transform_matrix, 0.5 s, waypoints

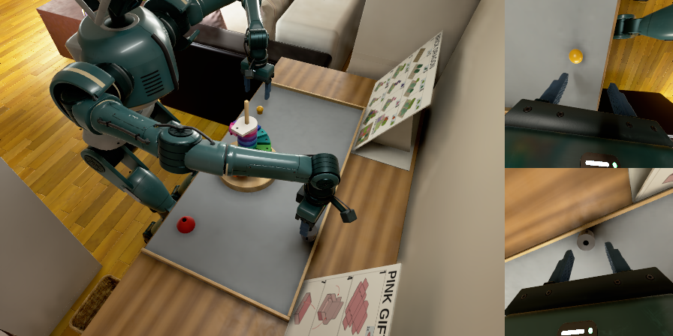R 644 -242 831, 0 0 -100, -26 -97 0, 58. L 337 243 808, 0 0 -100, -97 23 0, 74. Base. Camera 642 -682 1564, -21 59 -78, 94 33 -1
right matrix: 0.966 -0.257 0.001 0.644 -0.257 -0.966 -0.001 -0.242 0.001 0.000 -1.000 0.831; gripper: 0.058
left matrix: -0.230 -0.973 0.000 0.337 -0.973 0.230 0.001 0.243 -0.001 0.001 -1.000 0.808; gripper: 0.074
base: 0.000 0.000 0.000

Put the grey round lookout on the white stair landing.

right matrix: 0.966 -0.258 0.002 0.644 -0.258 -0.966 0.000 -0.243 0.002 0.000 -1.000 0.831
left matrix: -0.230 -0.973 -0.001 0.337 -0.973 0.230 0.002 0.243 -0.002 0.001 -1.000 0.809
base: 0.000 0.000 0.007
